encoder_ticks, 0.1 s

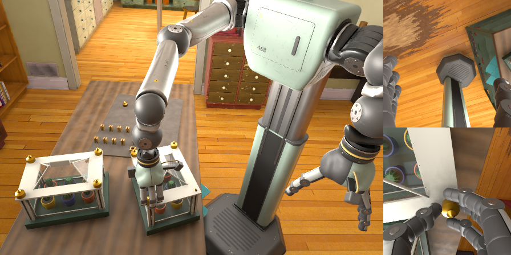R joints 85 -3 -105 44 -73 7 74, 644 -2 167, 3 5 -100, 43 90 5, 22, tips 0 -16 144, 23 4 143, 0 24 148, -23 5 143. L joints 144 60 -140 116 -80 21 -110, 448 383 377, -1 0 -100, 40 -92 0, 126, tips 0 76 145, 23 -74 147, 0 -74 147, -23 -74 147. Torso joints 926. Base. Camera 931 440 847, -56 -56 -61, -74 67 6
3013,2015,857,2545,1217,2131,2891,22,0,-16,144,23,4,143,0,24,148,-23,5,143,3691,2735,453,3368,1142,2291,797,126,0,76,145,23,-74,147,0,-74,147,-23,-74,147,926,0,0,2048

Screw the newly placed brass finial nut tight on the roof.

3020,1996,830,2521,1219,2159,2891,22,0,-16,144,23,6,143,0,24,147,-23,6,143,3691,2735,452,3369,1143,2290,798,126,0,76,145,23,-74,147,0,-74,147,-23,-74,147,927,0,0,2048
